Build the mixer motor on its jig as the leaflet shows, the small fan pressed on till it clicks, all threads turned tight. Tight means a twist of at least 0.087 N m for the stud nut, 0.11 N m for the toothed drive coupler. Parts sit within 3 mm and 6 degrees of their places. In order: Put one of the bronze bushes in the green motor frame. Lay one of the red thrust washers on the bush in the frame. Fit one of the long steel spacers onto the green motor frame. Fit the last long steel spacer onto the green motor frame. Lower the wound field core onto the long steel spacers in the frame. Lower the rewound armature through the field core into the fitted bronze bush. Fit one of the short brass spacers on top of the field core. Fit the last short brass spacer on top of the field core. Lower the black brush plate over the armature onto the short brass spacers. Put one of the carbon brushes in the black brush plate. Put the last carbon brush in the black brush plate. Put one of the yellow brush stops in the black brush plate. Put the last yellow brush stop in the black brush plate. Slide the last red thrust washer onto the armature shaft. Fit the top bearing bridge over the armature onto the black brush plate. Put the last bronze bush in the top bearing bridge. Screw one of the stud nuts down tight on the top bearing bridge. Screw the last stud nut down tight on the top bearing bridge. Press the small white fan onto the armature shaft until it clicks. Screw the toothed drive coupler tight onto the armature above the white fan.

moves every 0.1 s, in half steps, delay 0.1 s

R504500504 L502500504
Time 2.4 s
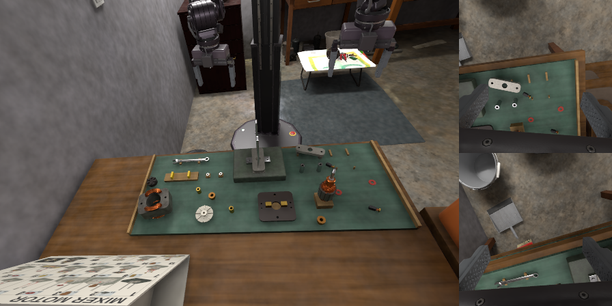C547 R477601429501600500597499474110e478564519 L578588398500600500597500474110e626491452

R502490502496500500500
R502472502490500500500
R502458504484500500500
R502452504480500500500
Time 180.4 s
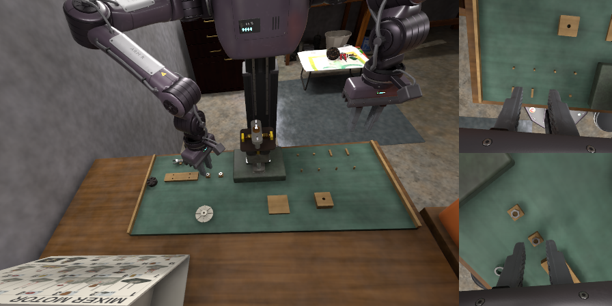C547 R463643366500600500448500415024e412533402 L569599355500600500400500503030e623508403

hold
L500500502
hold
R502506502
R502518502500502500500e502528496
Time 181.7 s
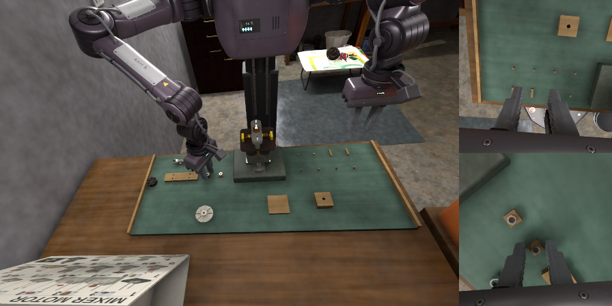C547 R464648366500600500447500415024e412539402 L569599355500600500400500503030e623508403

hold
hold
hold
hold
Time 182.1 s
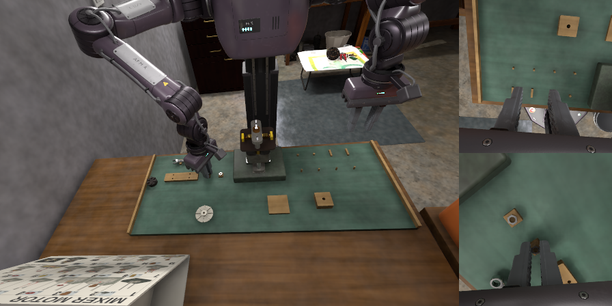C547 R464648366500600499447499415009e412539402 L569599355500600500400500503030e623508403

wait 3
R504476502500496500500
R512448500500488500500
R520426500500480500500
R526412502500474500500
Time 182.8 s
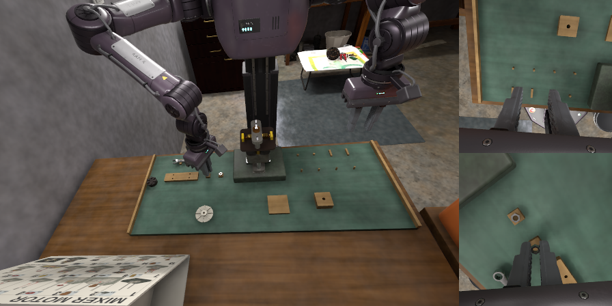C547 R465643366500600499451499413009e412536402 L569599355500600500400500503030e623508403

R530404502502470500500
R532404502502468500500
R534406500500464500500e524444498
R540410500500458500500e536426498
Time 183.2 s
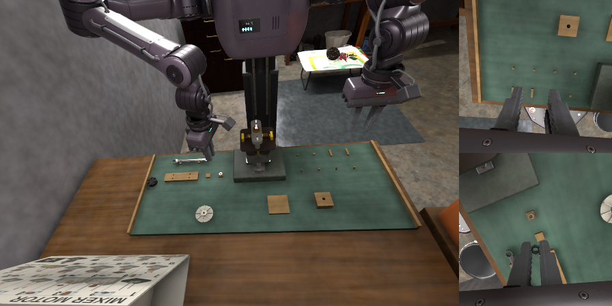C547 R472620366500600500475500403009e414522403 L569599355500600500400500503030e623508403

R552422501500446500500e548432491
R564438499500436500500e554454481
R568458497502430502500e560470475
R568474497502430500500e562476475
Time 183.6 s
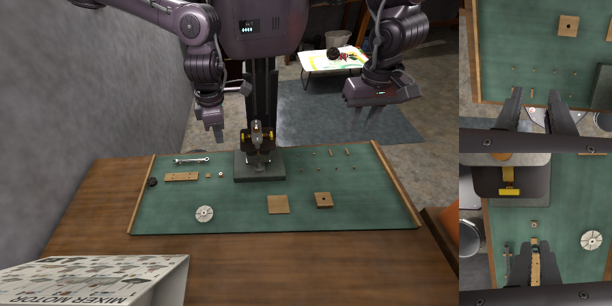C547 R485604365500600499519499402009e425510400 L569599355500600500400500503030e623508403

R568484499500430500500
R568486499500430500500
R564488499500434498500
R556492499500440498500
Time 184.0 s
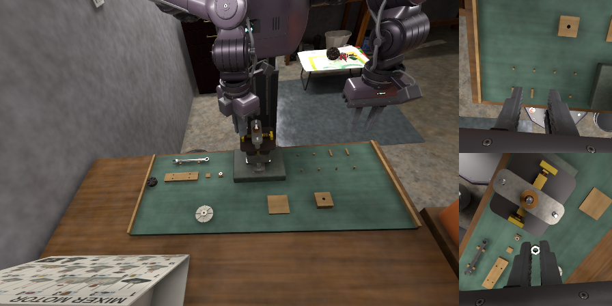C547 R500600364500600500567500426009e438506395 L569599355500600500400500503030e623508403

R538506502500458500500
R518516502500478500500
R504514502
hold
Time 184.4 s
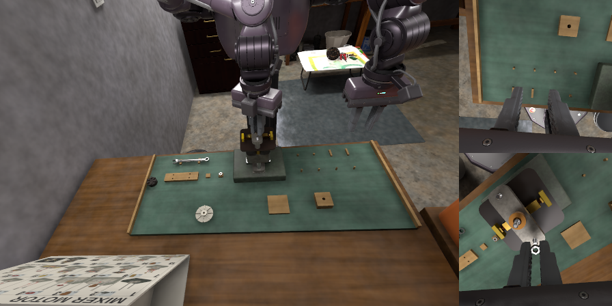C547 R508602363499600501585501447009e444506394 L570599355500600500400500503030e623508403

R498498502498500498500
hold
hold
hold
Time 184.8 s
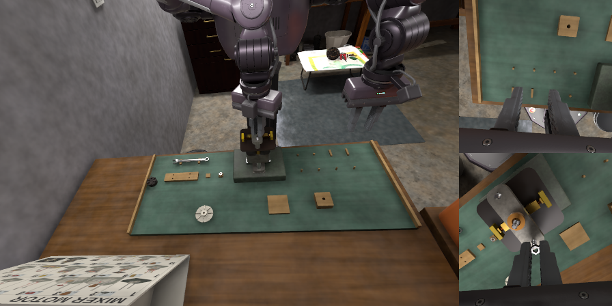C547 R508602363500600500585500447009e444506393 L569599355500600500400500503030e623508403

hold
R496500502
R494500502
hold
hold
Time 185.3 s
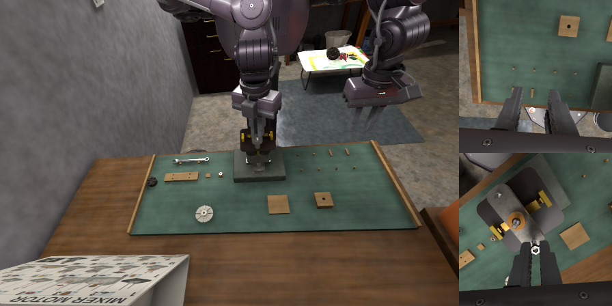C547 R507602363500600500585500447009e444506393 L569599355500600500400500503030e623508403

hold
R498506502
R498516504
R498518504
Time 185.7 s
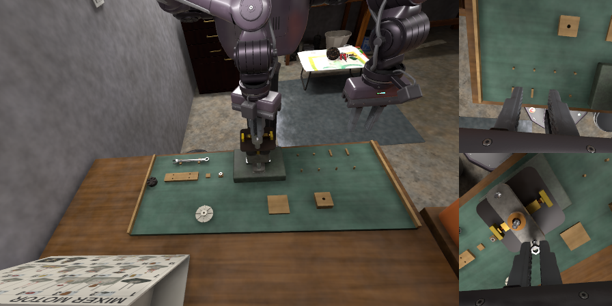C547 R507604363500600500585500447009e444507393 L569599355500600500400500503030e623508403

R498516502
R498510502
hold
hold
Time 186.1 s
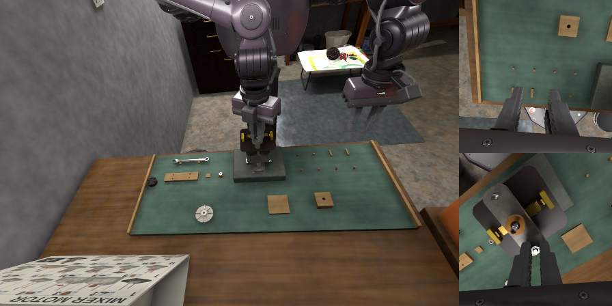C547 R507606363500600500585500447009e444508392 L569599355500600500400500503030e623508403

R498500502500544500500
R498500502500590500500
R498500502500604500500
R498500502500604500500e500516494
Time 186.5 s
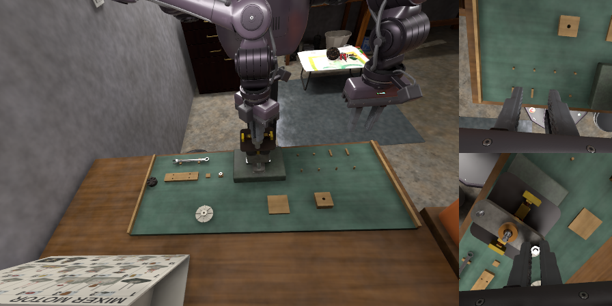C547 R507606363500600500546500411009e443512391 L569599355500600500400500503030e623508403

R498500504500606500500e506502498
R498500504500606500500
R498500504500604500500e504502498
R498500504500604500500e504498500
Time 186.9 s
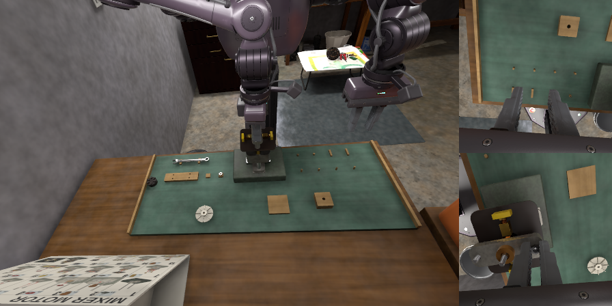C547 R507606363500600500467500406009e443512391 L569599355500600500400500503030e623508403

R498500504498604500500e504500500
R498500504500604500500e502502498
R498500504500604500500e502506496
R498500504500604500500e502498500
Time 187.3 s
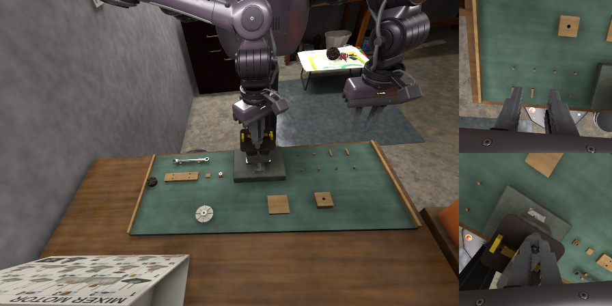C547 R507606363500600500409500459009e442513391 L569599355500600500400500503030e623508403

R500500504500604500500
R500500504500604500500e504502498
R500500504500604500500e502498500
R500500504500604500500e502502498
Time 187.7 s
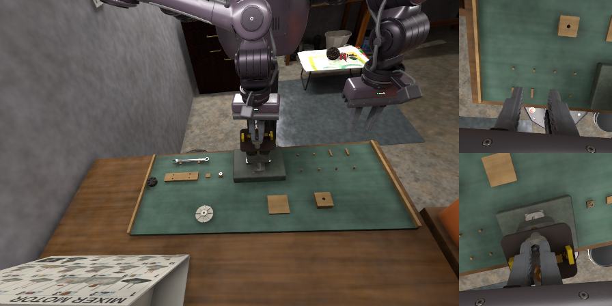C547 R507607363500600500404500528009e443512391 L569599355500600500400500503030e623508403

R500500504500604500500e502504498
R500500504500604500500e500506498
R500500504500604500500e502500500
R500500504500604500500
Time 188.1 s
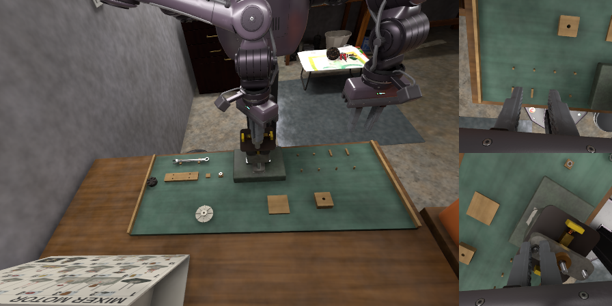C547 R507607363500600500454500589009e442513391 L569599355500600500400500503030e623508403

R500500504500606500500e502500498
R500500504500606498500
R500500504500604500500e502502498
R500498504500604500500e506498500
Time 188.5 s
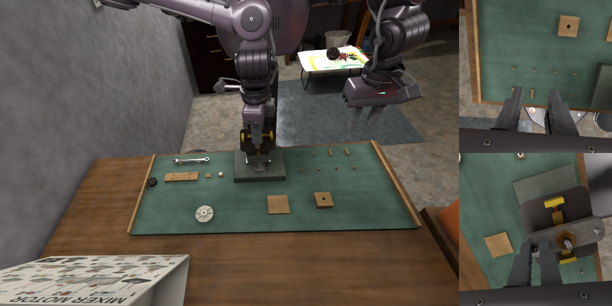C547 R507607363500600500542500591009e442513391 L569599355500600500400500503030e623508403

R500498504500604500500e502504498
R500498504500604498500e502500500
R500498502500604498500
R500498502500598500508e498516494
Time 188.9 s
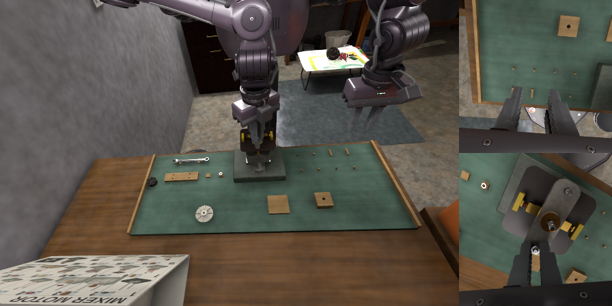C547 R507607363500600500595500532009e442513391 L569599355500600500400500503030e623508403

R500498502500570500500
R500498502500536500500e494530490
R498498502500514500500
hold
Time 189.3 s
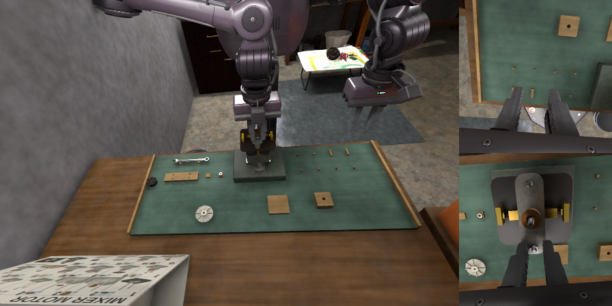C547 R507606363500600500600500498017e441517389 L569599355500600500400500503030e623508403

hold
R498500504
hold
hold
hold
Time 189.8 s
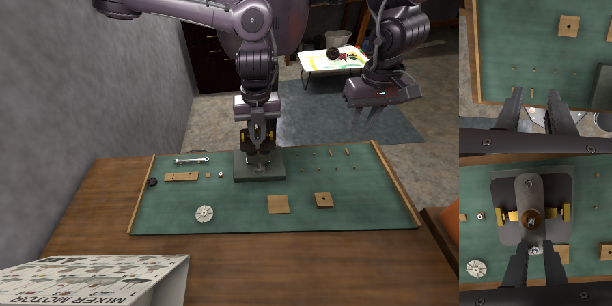C547 R507607363500600500600500498017e441518389 L569599355500600500400500503030e623508403

R498500502500458500500e508472508
R498500502500414500500
R498496502500398500500e510474508
R498498502500398498500e510476508
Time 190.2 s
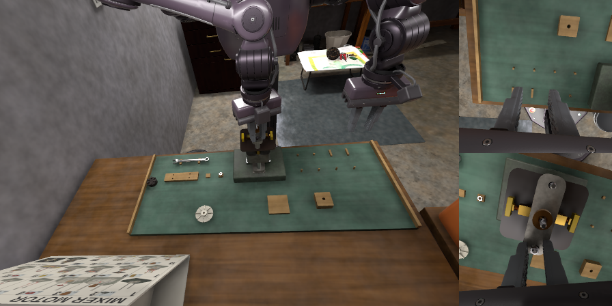C547 R507607363500600500592500539017e443513390 L569599355500600500400500503030e623508403

R498500502500398498500
R498500502500398500500
R498498502500398500500
R498498502500398500500
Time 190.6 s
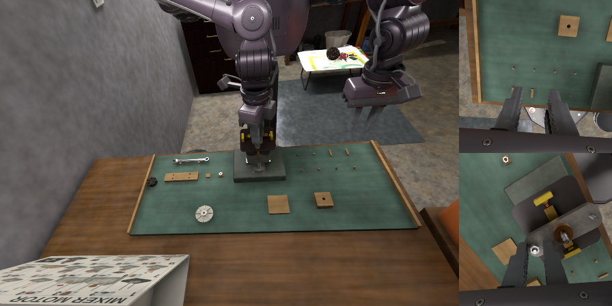C547 R507607363500600500537500593017e444508392 L569599355500600500400500503030e623508403

R498500502500398500500
R498500504500398500500
R498498504500398500500e516474512
R498498502500398498500
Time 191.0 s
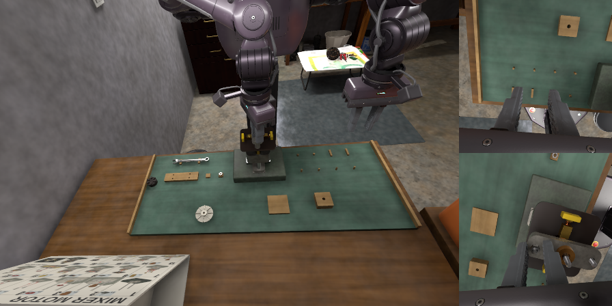C547 R507607363500600500450500587017e448502395 L569599355500600500400500503030e623508403

R498498502500398498500
R498500502500398500500e520476512
R498500502500398500500
R498498502500398500500
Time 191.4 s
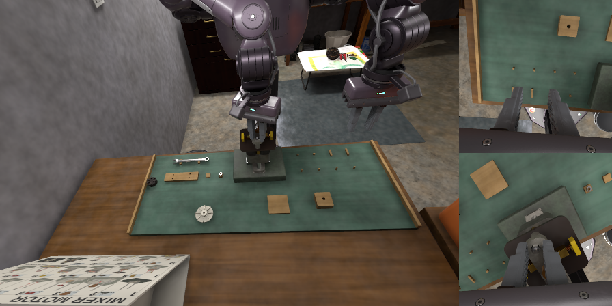C547 R507607363500600500406500535017e451498397 L569599355500600500400500503030e623508403

R498500502500398500500
R498500502500400498500e508494504
R498500502500400498500e502500500
R498498502500398498500e498504496
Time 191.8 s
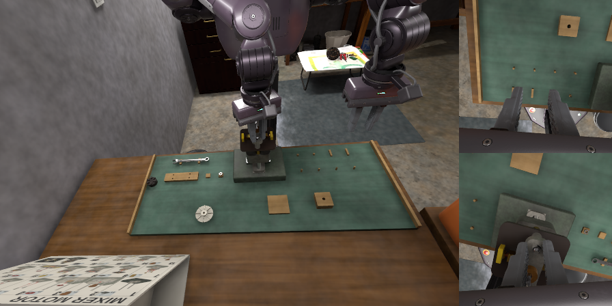C547 R507607363500600500409500458017e454495399 L569599355500600500400500503030e623508403

R498498502500398500500e502502498
R498500502500398500500e502502498
R498500502500398500500e500504496
R498498502500398500500e502502498
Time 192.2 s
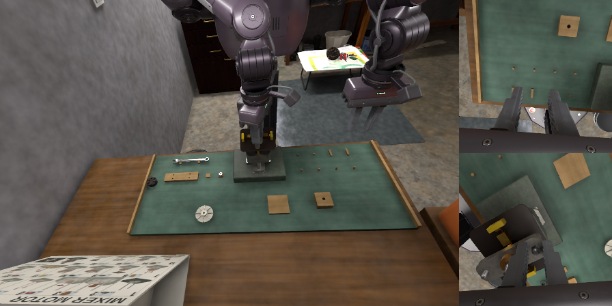C547 R507607363500600500466500406017e454495399 L569599355500600500400500503030e623508403

R498498502500398500500e504500500
R498500502500404500490e504498500
R498500502500432498500
R498498502500464498500e500504496
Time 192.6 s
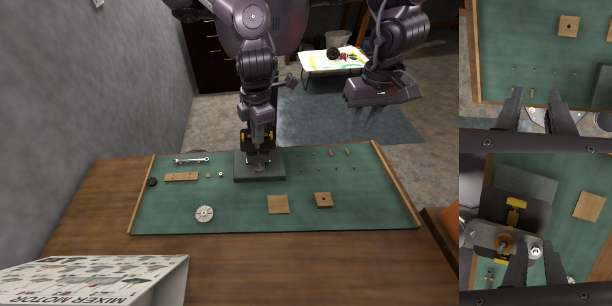C547 R507607363500600500538500408017e454494399 L569599355500600500400500503030e623508403

R498498502500486500500
hold
hold
R498498502500500500497
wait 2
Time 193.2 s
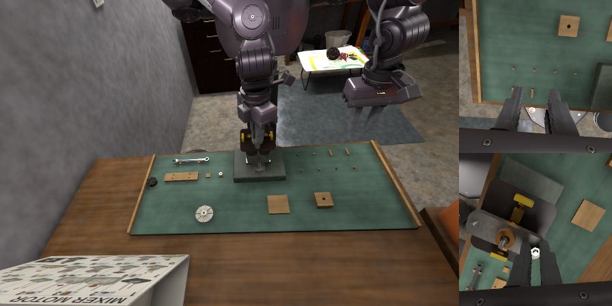C547 R507607363500600500548500412009e454494399 L569599355500600500400500503030e623508403

R498498502500544500500
R498498502500586500500
R498498502498598500500
R498498502498598500500
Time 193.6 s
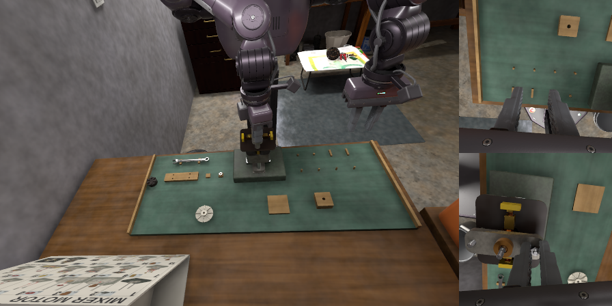C547 R507607363500600500508500400009e452497397 L569599355500600500400500503030e623508403

R498498504500598500500
R498498504500598500500
R498498504500598500500
R498498504500598500500e490522490
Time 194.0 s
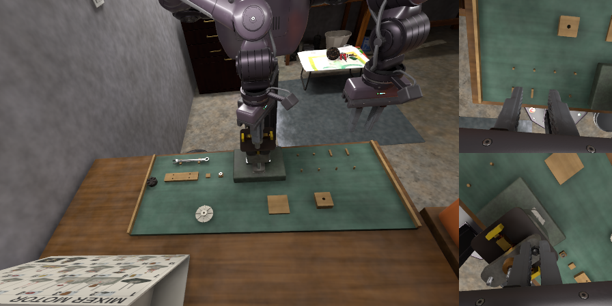C547 R507607363500600500437500423009e448503394 L569599355500600500400500503030e623508403

R498498504500598500500
R498498504500598500500
R498498504500598500500
R498498504498598500500e494520492
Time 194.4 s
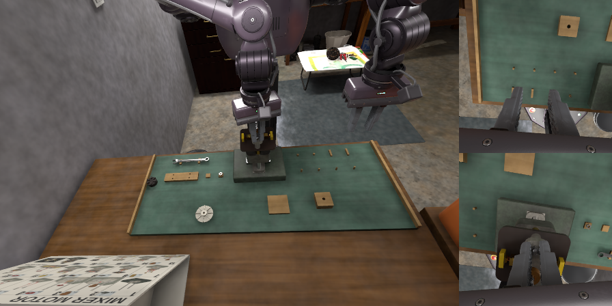C547 R507607363500600500401500488009e445508392 L569599355500600500400500503030e623508403

R500498504498598500500
R500498504500600500500
R500498504500600498500e498512496
R500498504500598498500e502500500
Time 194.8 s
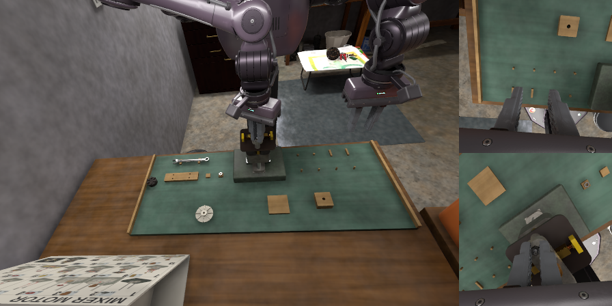C547 R507607363500600500427500568009e442513391 L569599355500600500400500503030e623508403

R500498504500598500500
R500498504500598500500e504502498
R500498504500598500500e504496500
R500498504500598500500e504498500
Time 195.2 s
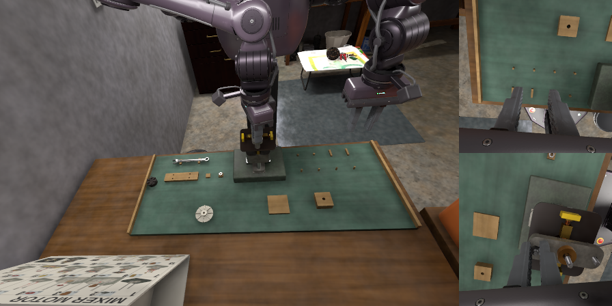C547 R507607363500600500484500599009e442513391 L569599355500600500400500503030e623508403

R500498504500598498500e502500500
R500498504500598498500e500504498
R500498502500600500500e504500498
R500498502500600500500
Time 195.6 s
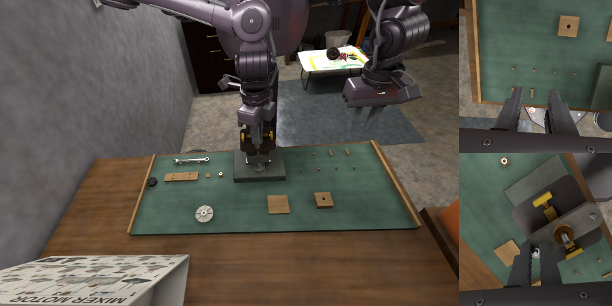C547 R507607363500600500565500576009e443513391 L569599355500600500400500503030e623508403

R500498502500598500500e496518494
R500498502500594498508
R500498502500566498500
R500498502500536500500
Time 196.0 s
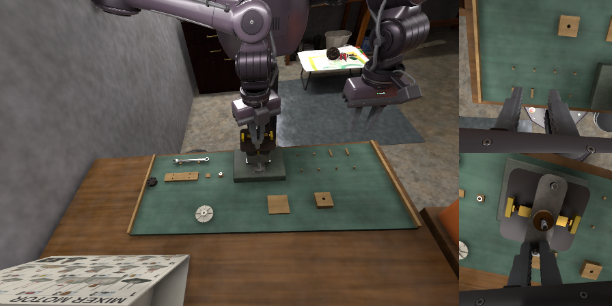C547 R507608363500600500598500521009e441517389 L569599355500600500400500503030e623508403

hold
R498498504500502500500
hold
hold
R498500502
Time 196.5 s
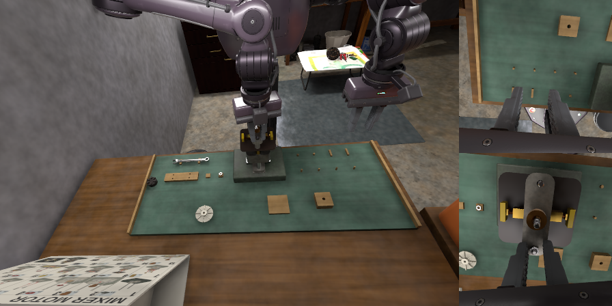C547 R507607363500600500599500514017e441517389 L569599355500600500400500503030e623508403

R498500502
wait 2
R498498502500456500500e504486504
R498498502500412500500
R498498502500400500500
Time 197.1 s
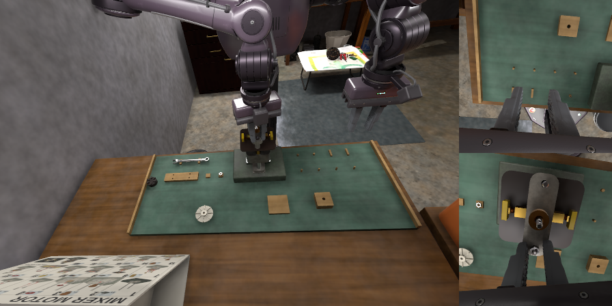C547 R507607363500600500593500537017e442515390 L569599355500600500400500503030e623508403

R498500504500400498500e508478506
R498498502500398498500
R498498502500398500500
R498500502500398500500e514476508
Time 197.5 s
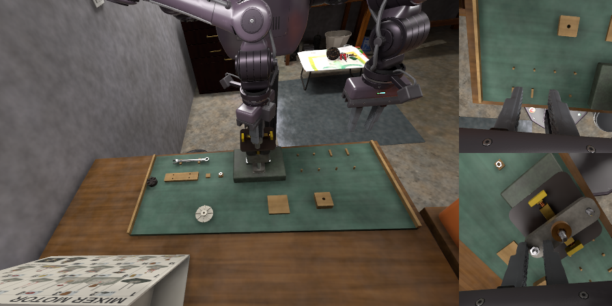C547 R507607363500600500539500592017e444510391 L569599355500600500400500503030e623508403

R498498502500398500500
R498498504500398500500
R498498502500398498500e514478510
R498498502500398500500
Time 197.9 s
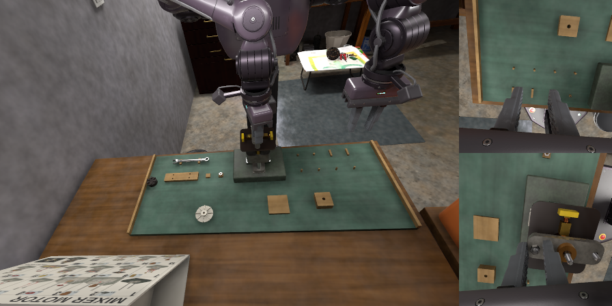C547 R507607363500600500471500596017e446506393 L569599355500600500400500503030e623508403

R498498502498398500500
R498498502500398498500e518476512
R498498502500398500500
R498498502500398500500
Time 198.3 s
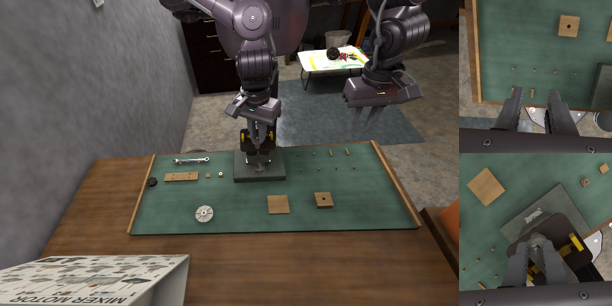C547 R507607363500600500407500538017e451498397 L569599355500600500400500503030e623508403

R498500502500398500500
R498500502500398498500
R498498504500398498500e510492506
R498498504500398500500e502504498
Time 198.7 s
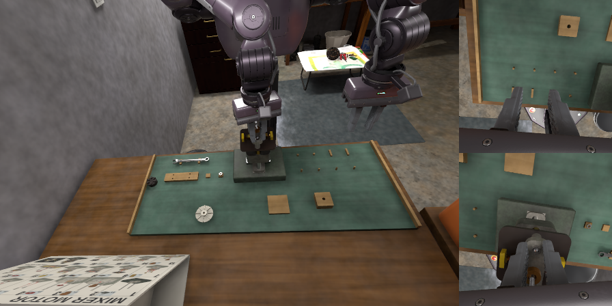C547 R507607363500600500408500461017e454494399 L569599355500600500400500503030e623508403

R498498502500398500500e502504496
R498498500500398500500e502502498
R498498500500398500500e500504496
R498500502500398500500
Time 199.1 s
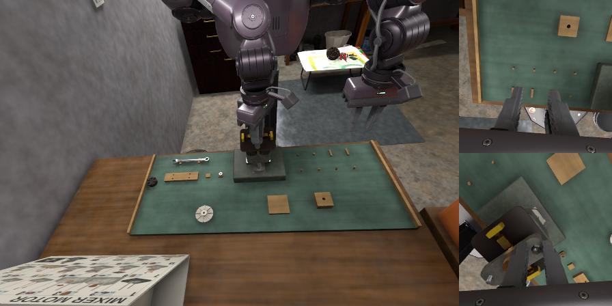C547 R507607363500600500464500407017e454495399 L569599355500600500400500503030e623508403

R498500502500400498500e504500500
R498498504500398500500e500502498
R498498502500404500490e498506496
R498498502500432500500
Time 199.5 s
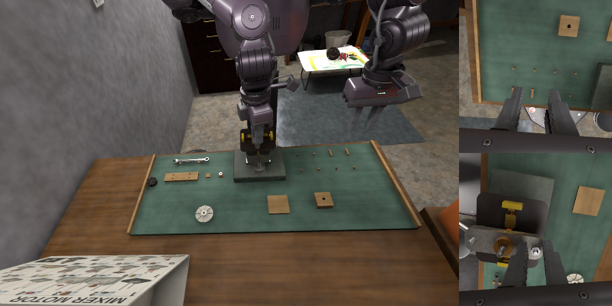C547 R507607363500600500540500408017e454494399 L569599355500600500400500503030e623508403

R498500502500464500500
R498498502500486500500
hold
hold
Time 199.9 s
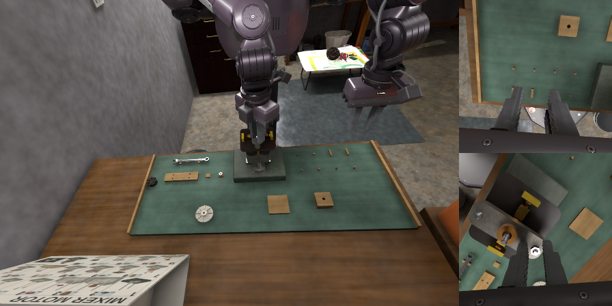C547 R507607363500600500562500421010e455494399 L569599355500600500400500503030e623508403

R498500502
R498500502500500500497
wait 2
R498500502500544500500
R498500502500588500500
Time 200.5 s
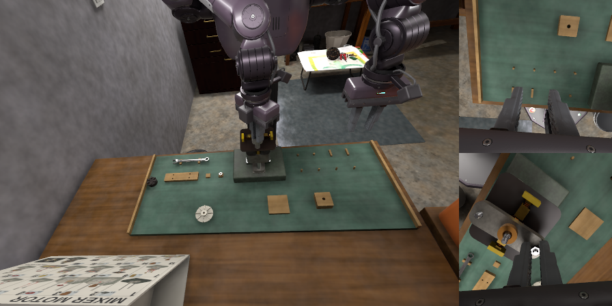C547 R507607363500600500558500418009e454495399 L569599355500600500400500503030e623508403

R498500502500602500500
R498500502498602500500
R498500502498602500500
R498500504500602498500
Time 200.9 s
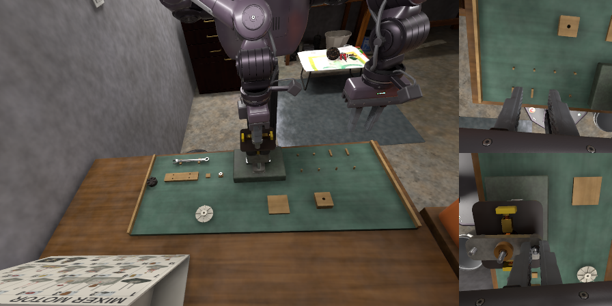C547 R507607363499600500484500401009e449501395 L569599355500600500400500503030e623508403

R498500504500602498500
R498500504500602500500
R498498504500602500500e494524488
R498498504500600500500
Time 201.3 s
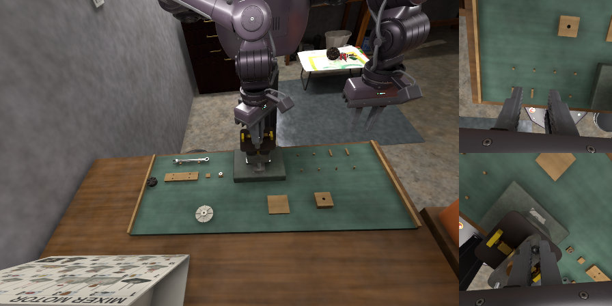C547 R507607363500600500418500443009e445507393 L569599355500600500400500503030e623508403

R498498504500600500500
R498498504500602500500
R500498504500602500500e496522492
R500498504500602500500
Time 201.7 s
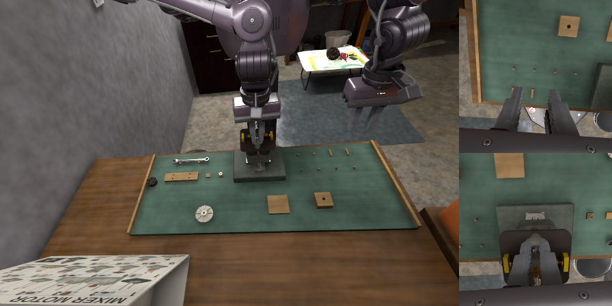C547 R507607363500600500400500507009e443511391 L569599355500600500400500503030e623508403

R500498504500602500500e502504498
R500498504500602500500e502500498
R500498504500602500500e502500498
R500498504500602500500e502500500
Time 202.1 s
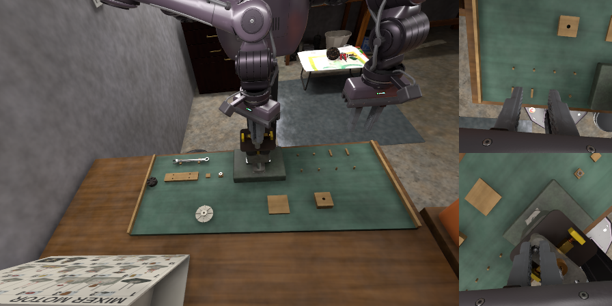C547 R507607363500600500435500576009e443513390 L569599355500600500400500503030e623508403

R500498504500600500500e502504498
R500498504500602500500e502498500
R500498504498602500500
R500498504498602500500e502500500
